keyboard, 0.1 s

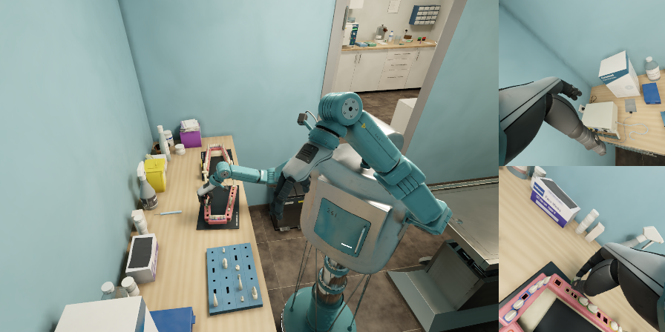R -232 980 1023, 1 100 0, -99 1 -15, 1, tips 15 36 125, 16 59 125, 6 44 68. L 94 415 446, -5 100 -5, 68 8 73, 96, tips 15 12 123, 21 -106 124, 4 -106 125. Base. Camera 1108, 0 58 81, 100 1 0

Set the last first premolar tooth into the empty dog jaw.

R> a1 f9 w4 x1
